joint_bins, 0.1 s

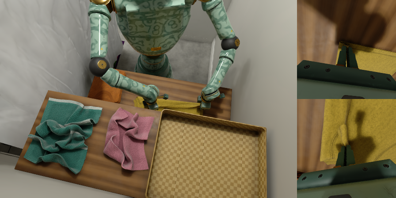R joints 80 13 -120 81 -119 66 -49, 433 -69 53, 1 -1 -100, 96 28 0, 3. L joints 39 33 -54 81 77 -98 -39, 457 245 33, 0 0 -100, 97 -25 0, 5. Torso joints 415. Base. Camera 838 -103 1202, -37 2 -93, 12 99 -3

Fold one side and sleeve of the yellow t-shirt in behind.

125 126 128 122 130 126 123 7 128 127 128 126 127 129 127 16 128 128 128 128
